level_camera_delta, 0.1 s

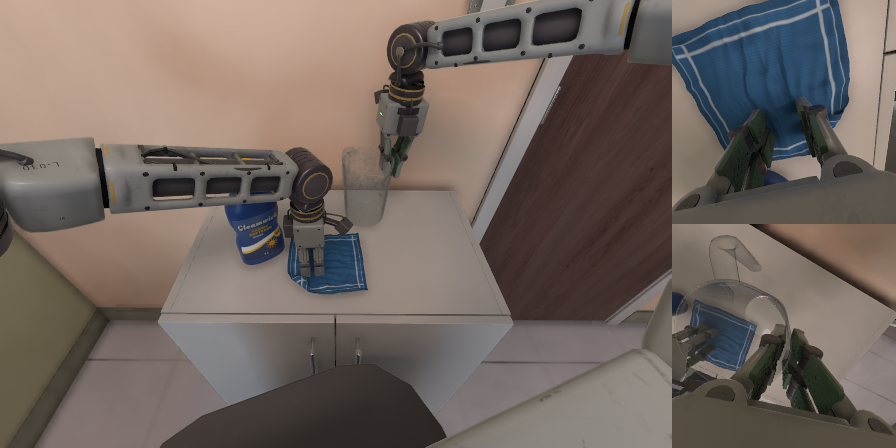R 120 366 564, -6 100 0, 98 6 17, 8. L -53 522 419, 0 100 0, 8 0 -100, 38. Camera 541, 0 70 72, 100 0 0

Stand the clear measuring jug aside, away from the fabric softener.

R516497498499511501492 L500503499500500500500
